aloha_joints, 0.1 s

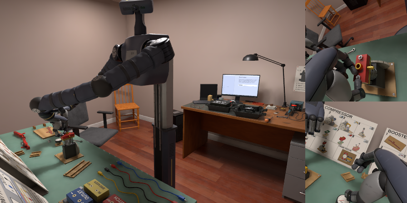R joints 6 60 -38 91 -19 17 89, 499 -281 983, 29 51 -81, 83 29 47, 46, tips 15 16 124, 24 77 126, 7 77 126, -10 40 66, -21 39 60. L joints 63 -2 -80 40 102 -81 -102, 514 -57 985, 0 0 -100, 73 69 0, 5, tips 19 -31 107, 18 -57 108, 6 -45 63, -10 -42 56, -22 -42 51. Torso joints 906. Base. Camera 637 978 1383, -54 -81 -23, -83 56 -2
[1.108, -0.034, -1.402, 0.696, 1.786, -1.417, -1.774, 0.05, 0.019, -0.031, 0.107, 0.018, -0.057, 0.108, 0.006, -0.045, 0.063, -0.010, -0.042, 0.056, -0.022, -0.042, 0.051, 0.101, 1.055, -0.670, 1.595, -0.333, 0.288, 1.561, 0.48, 0.015, 0.016, 0.124, 0.024, 0.077, 0.126, 0.007, 0.077, 0.126, -0.010, 0.040, 0.066, -0.021, 0.039, 0.060, 0.906, 0.000, 0.000, 0.000]

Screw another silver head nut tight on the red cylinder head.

[1.065, 0.114, -1.389, 0.952, 1.742, -1.203, -1.416, 0.12, 0.018, -0.028, 0.107, 0.017, -0.065, 0.108, 0.006, -0.044, 0.069, -0.010, -0.041, 0.060, -0.021, -0.040, 0.054, 0.104, 1.057, -0.673, 1.598, -0.334, 0.284, 1.564, 0.48, 0.015, 0.016, 0.124, 0.024, 0.077, 0.126, 0.007, 0.078, 0.125, -0.010, 0.040, 0.066, -0.021, 0.039, 0.060, 0.905, 0.000, 0.000, 0.000]
